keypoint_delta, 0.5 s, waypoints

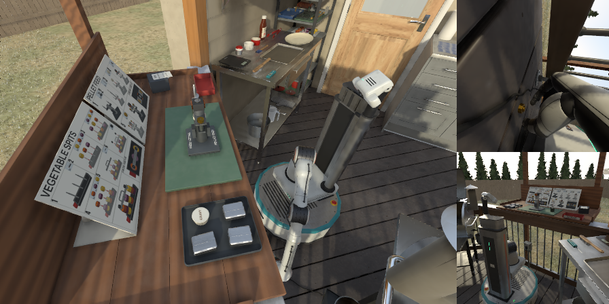R 259 1611 632, 20 55 81, -97 0 24, 23, tips 21 36 177, 22 97 178, 9 62 106, -14 57 94, -30 56 84. Base. Camera 1649, 0 71 70, 100 0 0

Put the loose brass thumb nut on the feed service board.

R500524501494501500502500498t500500500i500500500m500500500r500500500l501500500 B500500500
